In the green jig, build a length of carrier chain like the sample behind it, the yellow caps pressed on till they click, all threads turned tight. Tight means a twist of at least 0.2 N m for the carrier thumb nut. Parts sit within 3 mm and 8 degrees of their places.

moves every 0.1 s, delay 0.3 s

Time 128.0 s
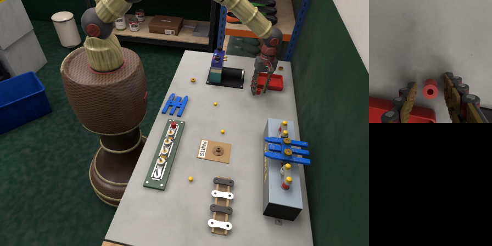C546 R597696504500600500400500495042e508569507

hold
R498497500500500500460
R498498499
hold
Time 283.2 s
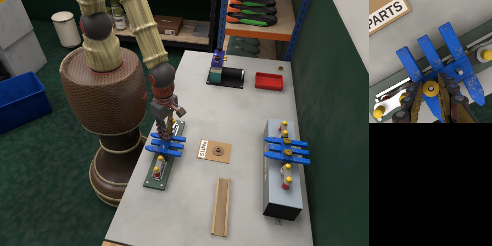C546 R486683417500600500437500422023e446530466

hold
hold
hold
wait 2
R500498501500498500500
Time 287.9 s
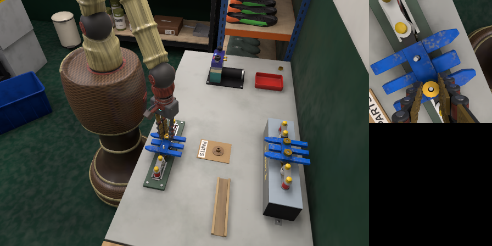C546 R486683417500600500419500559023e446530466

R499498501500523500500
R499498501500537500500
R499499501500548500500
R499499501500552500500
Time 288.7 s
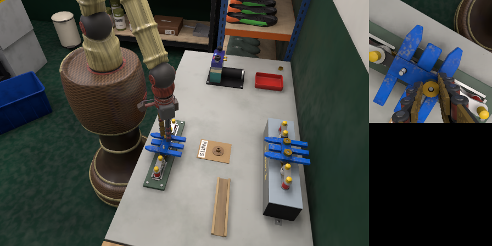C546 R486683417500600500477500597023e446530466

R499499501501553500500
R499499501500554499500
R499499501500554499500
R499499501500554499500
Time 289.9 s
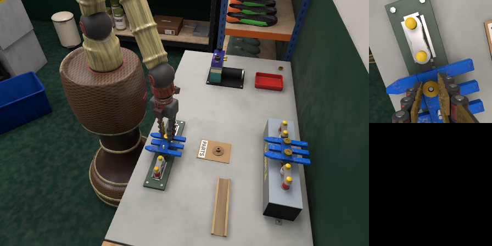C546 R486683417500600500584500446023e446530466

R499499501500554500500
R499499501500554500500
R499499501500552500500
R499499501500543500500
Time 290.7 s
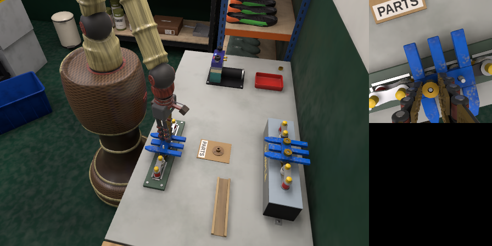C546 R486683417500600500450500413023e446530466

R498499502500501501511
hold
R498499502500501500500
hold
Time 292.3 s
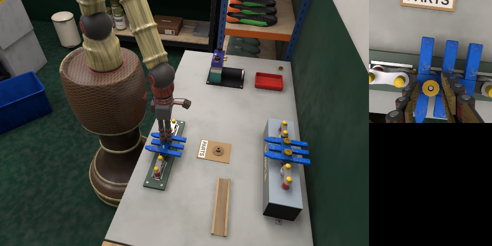C546 R486683417500600500504500400034e446530466

R499499501500447500500
R499499501500447500500
R499499500500446500500
R499498501500446500500
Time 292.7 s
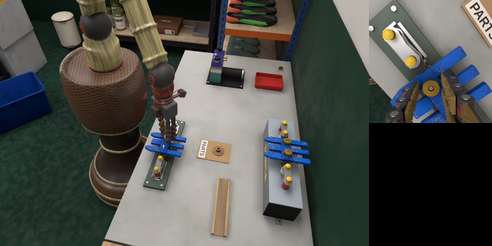C546 R486683417500600500574500433034e446530466

R499498501499447500500
R499498501499447500500
R499498501499446500500
R500498501500446500500
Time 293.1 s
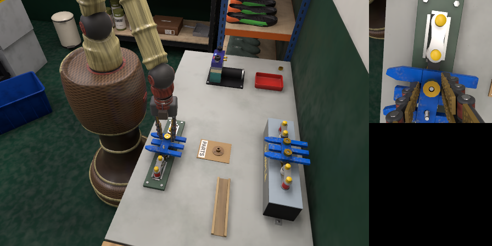C546 R486683417500600501600500505034e446530466

R500498501500447501500
R499499500499447501500
R499498501499446500500
R499498501500446500500
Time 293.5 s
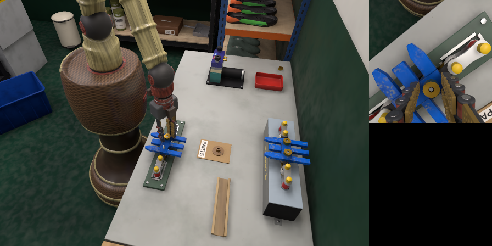C546 R486683417501600500566500575034e446530466

R500498501500447500500
R500499501500447500500
R500498501500448500500
R499498501500457500500
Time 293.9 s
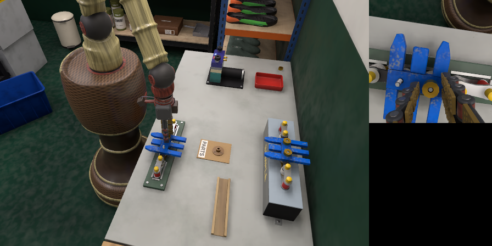C546 R486683417500600500493500600034e446530466

R499498501499469500500
R499498501499484500500
R499498501500495500500
hold
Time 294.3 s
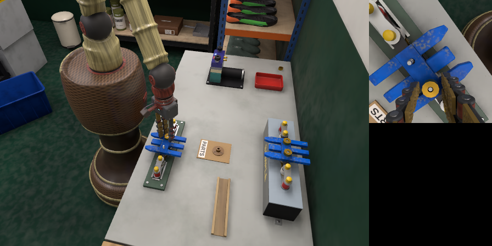C546 R486683417500600500428500570034e447530466

R500499501500500499466
hold
hold
hold
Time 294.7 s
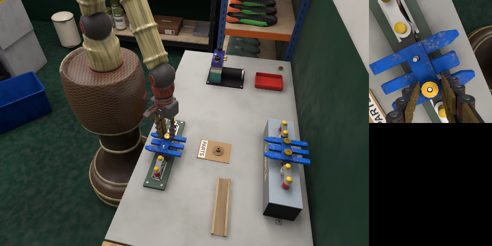C546 R486683417500600500419500559034e447530466

hold
R499498501
hold
hold
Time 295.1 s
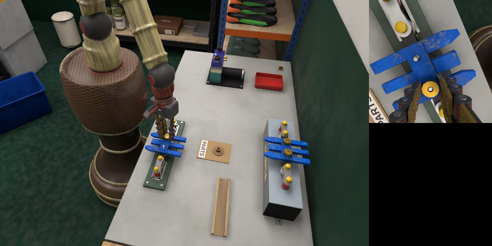C546 R486683417501600500419500558025e446530466

R499498501500502500500
R499498501500511500500
R499498501500523500500
R499498501500538500500
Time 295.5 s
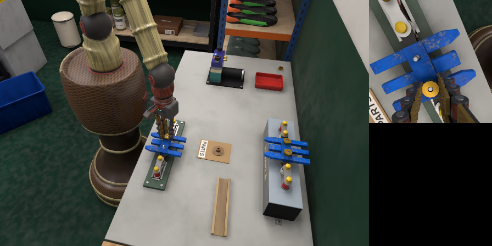C546 R486683417501600500419500559023e446530466

R499498501500549500500
R499498501500555500500
R498498501500555500500
R498498502501554500500
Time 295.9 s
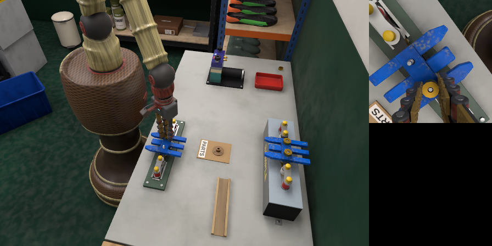C546 R486683417500600500440500580024e446530466

R499498501501554500500
R499499501500555500500
R500499500500555499500
R499498501500554499500
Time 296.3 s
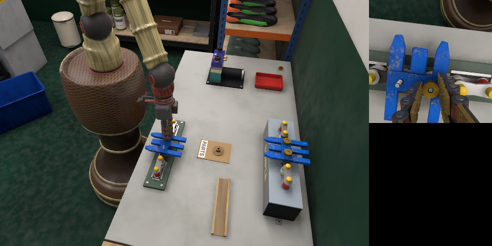C546 R486683417500600500515500599024e446530466

R498498501500555500500
R498498500500555500500
R499498500500554500500
R499498501500554500500
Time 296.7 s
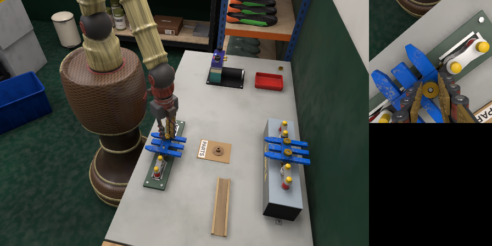C546 R486683417500600500581500558024e446530466

R499498501500555500500
R498499501500555500500
R499499501500555500500
R499499501500555500500
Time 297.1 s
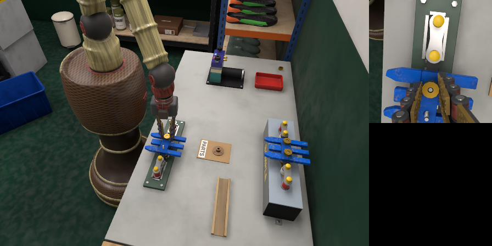C546 R486683417500600500599500484024e446530466

R498499501500554500500
R498499501500555500500
R499498501500555500500
R499498501500555500500
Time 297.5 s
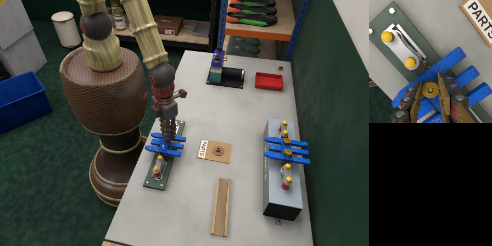C546 R486683417500600500557500418024e446530466

R499499501500553500500
R499499502500544500500
R499498501500532500500
R499498501500518500500
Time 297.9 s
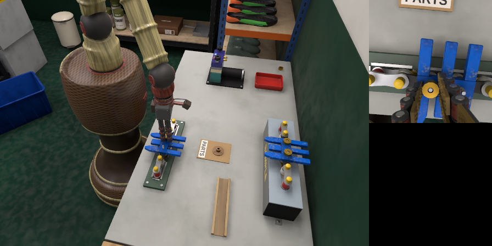C546 R486683417500600500481500402024e446530466

hold
hold
R498498502500501500511
hold
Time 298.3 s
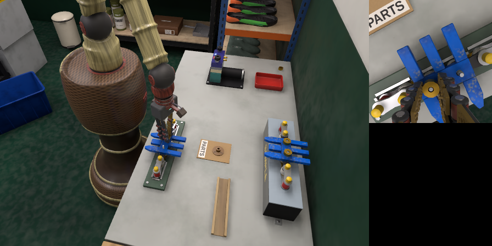C546 R486683417500600500438500421023e446530466

hold
hold
hold
R500499500
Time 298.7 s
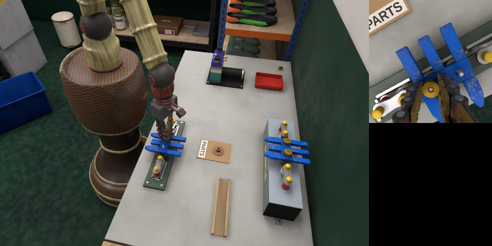C546 R486683417501600500437501422023e446530466

hold
hold
hold
R499489501
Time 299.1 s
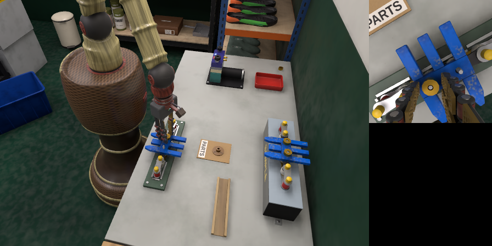C546 R486683417500600500437500422034e446530466

R499481501
R499478501
R499483502
R500490501
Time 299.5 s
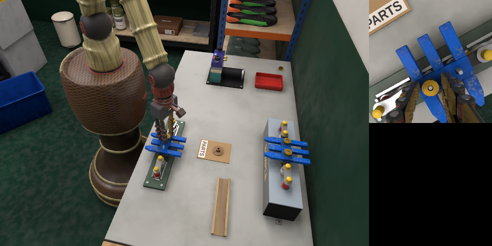C546 R486682417500600500437500422034e446529466

hold
R499499501
hold
B500501500
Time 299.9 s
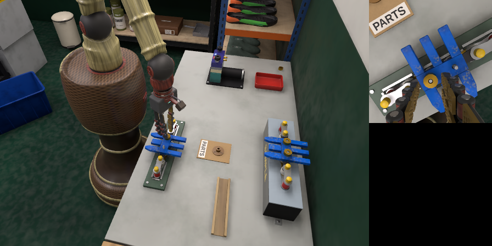C546 R486675417500600500437500422034e443526470

B501506500
B501516500
B502528500
B503540500
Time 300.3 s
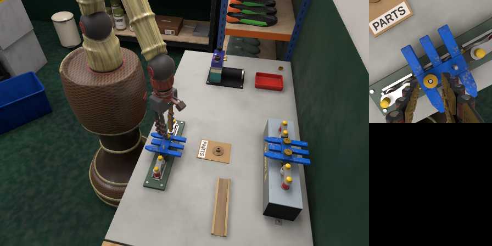C546 R486675417500600500437500422034e443526470

B504550499
B505557499
B505562500
B505565500
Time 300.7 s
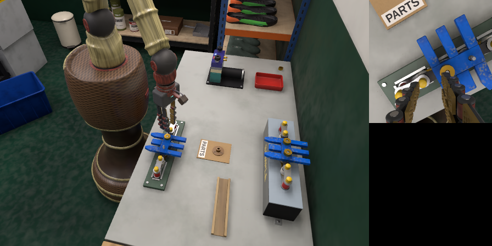C546 R489675428500600501437501422034e446525481

B505566499
B506564499
B505560500
B504554500
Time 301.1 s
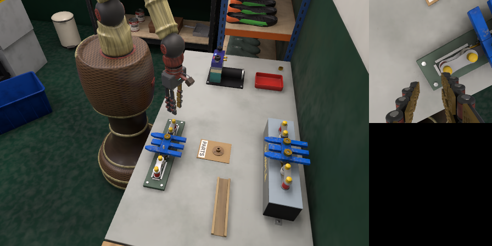C546 R495675453500600500437500423034e452526506

B504546500
B503536500
B502525500
B501513499
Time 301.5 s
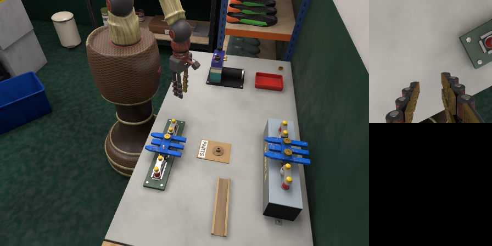C546 R501675478500600500437500423034e458526530

hold
hold
hold
hold
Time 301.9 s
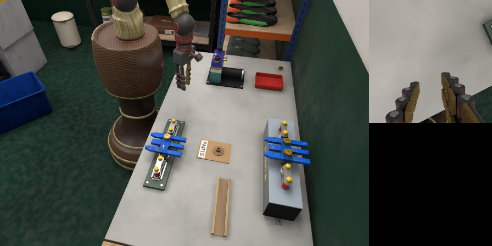C546 R503675490500600500437500423034e461526542

hold
R500489503
R502481503500499500510
R512474507500495500500
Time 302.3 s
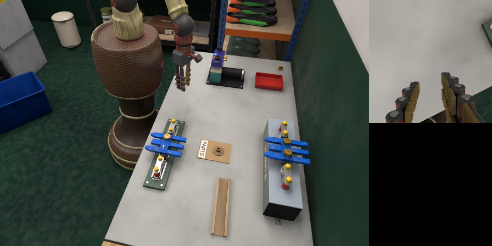C546 R503675489500600500436501423034e461526542

R523472513500490500500
R534474518500485500500
R540478521500482500500
R542479522500482500500
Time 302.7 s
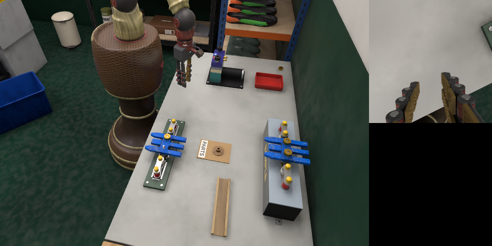C546 R505669490500600500439500421034e459523545

R542479522500482500500
R542479523500481499500
R542480523501481499500
R542481523501481499500
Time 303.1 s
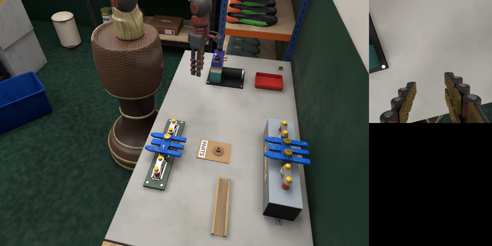C546 R521659498500600500460499409044e463521551

R542486523500482500500
R543490522500482500500
R543495522501481499500
R542500522501481499500
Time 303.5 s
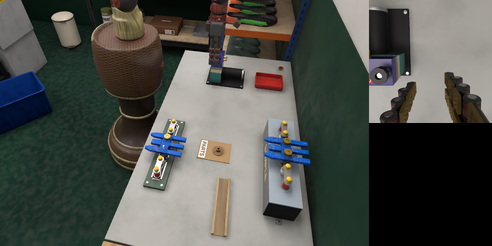C546 R540652508500600500487500401044e469521555

R541503522500482499500
R542509522500482499500
R542514522500482499500
R542518522500482499500
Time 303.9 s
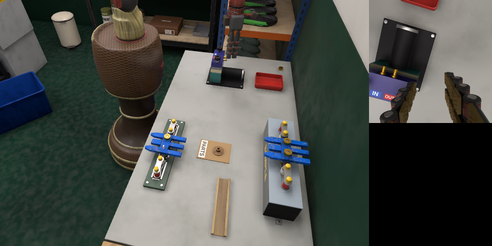C546 R559650517499600500515500401044e479524557

R542520522500481499500
R541521522501481499500
R541521521501482499500
R542521521500482499500
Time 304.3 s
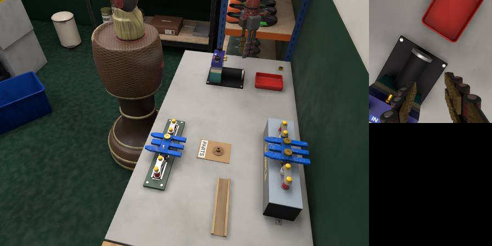C546 R577656527499600499541500409044e492532559

R542521521500482499500
R541521522500482499500
R542520521500481498500
R542521521500481499500
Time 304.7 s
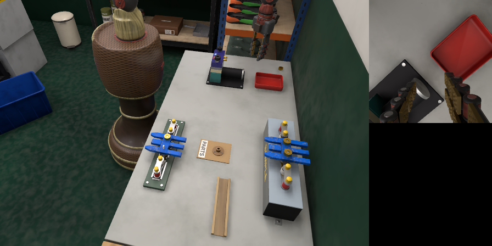C546 R596665536499600500564500423044e507544561

R542521520500482499500
R541522520500482499500
R541521520501482499500
R538519519501483499500
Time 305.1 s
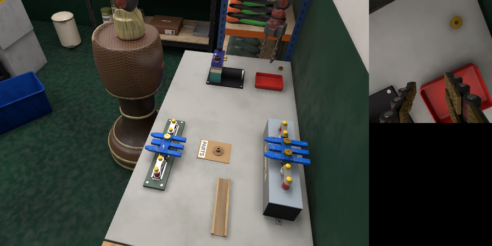C546 R614674546499600499583501444044e521560565

R533516516500485498500
R523511511500489498500
R512506506500494499500
R504501501500497499500
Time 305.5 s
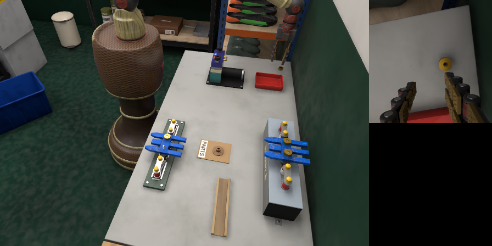C546 R632684555498600500595502468044e533583569

hold
hold
hold
R497499500
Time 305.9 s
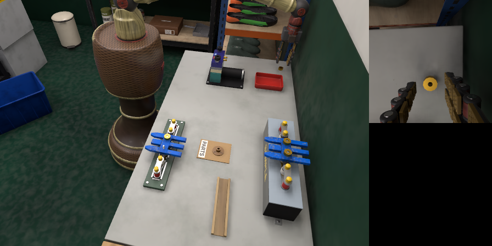C546 R640688558499600499598501479044e537596571

hold
R496499499
R495498498
hold
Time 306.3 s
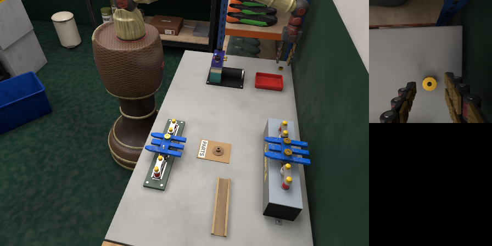C546 R640688558500600499598500479044e537596570

hold
hold
R497504498
R496509497
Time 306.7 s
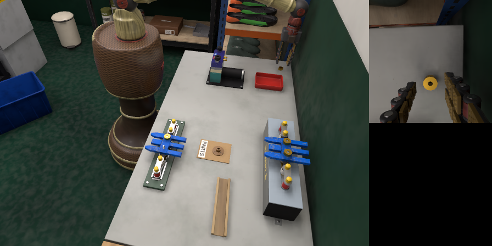C546 R639688558500600499598500479044e537595570

R496515497
R497515498
R497513499
R497508499
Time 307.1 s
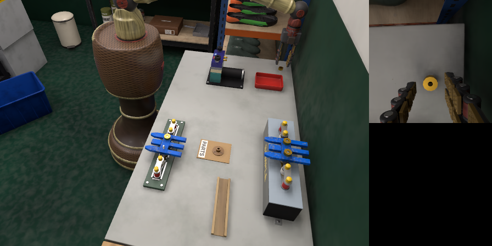C546 R639690557499600499598500479044e537596570

hold
R497499500
R497498500500500499460
R497499500500500500460
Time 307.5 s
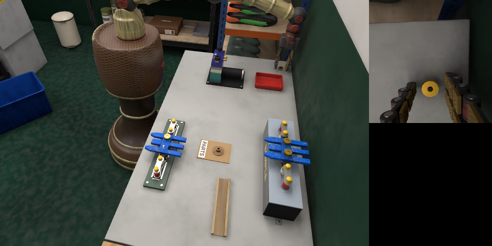C546 R639697557500600499598500479044e538600570

R497498499500500500460
hold
R497498500501500500460
hold
